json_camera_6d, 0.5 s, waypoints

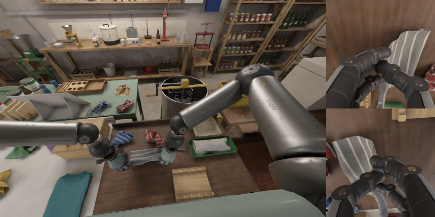R 4 288 622, -20 69 70, 11 72 -68, 0, tips 0 -6 145, 23 -5 144, 0 10 149, -23 -5 144. L -202 307 601, 21 66 72, -11 -72 69, 0, tips 0 4 144, 23 6 144, 0 -9 150, -23 4 144. Base. Camera 777, 0 -69 -73
{"right": {"position": [0.004, 0.288, 0.622], "rotation": [0.973, 0.061, 0.223, 0.110, 0.723, -0.682], "gripper": 0.000, "thumb": [0.000, -0.006, 0.145], "index": [0.023, -0.005, 0.144], "middle": [0.000, 0.010, 0.149], "ring": [-0.023, -0.005, 0.144]}, "left": {"position": [-0.202, 0.307, 0.601], "rotation": [-0.973, 0.220, 0.076, -0.109, -0.719, 0.686], "gripper": 0.000, "thumb": [0.000, 0.004, 0.144], "index": [0.023, 0.006, 0.144], "middle": [0.000, -0.009, 0.150], "ring": [-0.023, 0.004, 0.144]}, "base": [0.000, 0.000, 0.000]}

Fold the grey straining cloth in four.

{"right": {"position": [0.009, 0.339, 0.613], "rotation": [0.971, 0.058, 0.230, 0.111, 0.745, -0.658], "gripper": 0.000, "thumb": [0.000, 0.004, 0.140], "index": [0.023, -0.005, 0.144], "middle": [0.000, -0.001, 0.144], "ring": [-0.023, -0.005, 0.144]}, "left": {"position": [-0.198, 0.356, 0.593], "rotation": [-0.972, 0.218, 0.084, -0.108, -0.740, 0.664], "gripper": 0.000, "thumb": [0.000, -0.003, 0.140], "index": [0.023, 0.005, 0.144], "middle": [0.000, 0.005, 0.144], "ring": [-0.023, 0.004, 0.144]}, "base": [0.000, 0.000, 0.000]}
